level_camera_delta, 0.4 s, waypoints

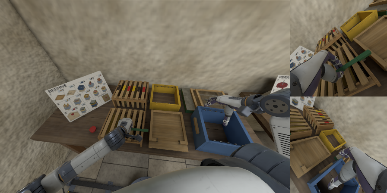R 350 405 275, 0 100 0, -29 0 96, 96, tips 15 -12 123, 21 106 124, 4 106 125, -13 107 122, -28 104 102. L -101 603 292, 2 99 16, -10 16 -98, 9, tips 16 -33 124, 23 -57 126, 6 -56 125, -10 -43 56, -22 -41 51. Base. Head -17 46. Camera 743, 0 72 70, 100 0 0

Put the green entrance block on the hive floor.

R500500500500500500500 L650507475508500499491t502483494i499510496m499509496r500500500l500500500 B500500500 E500500
